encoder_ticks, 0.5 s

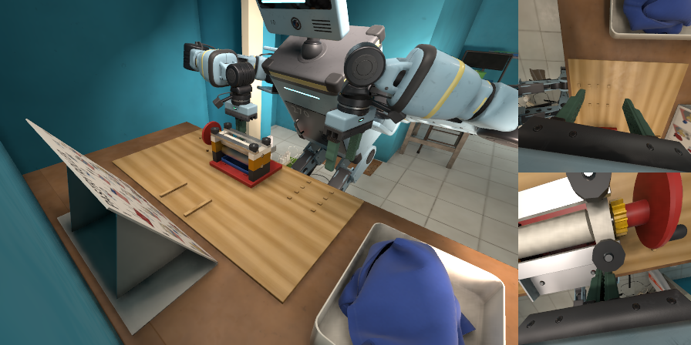R joints 137 28 -92 123 -80 88 84, 398 -72 91, 1 0 -100, 18 -98 0, 3. L joints 154 72 -94 125 -69 103 -35, 395 331 181, 0 0 -100, 100 -1 0, 68. Torso joints 264. Base. Camera 856 594 470, -53 -64 -55, -78 62 2
3608,2363,1002,3444,1133,3044,3009,3,3799,2868,979,3474,1260,3224,1647,68,264,0,0,2048

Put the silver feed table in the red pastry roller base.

3600,2364,997,3446,1122,3039,3010,0,3799,2868,979,3475,1260,3224,1647,68,264,0,0,2048
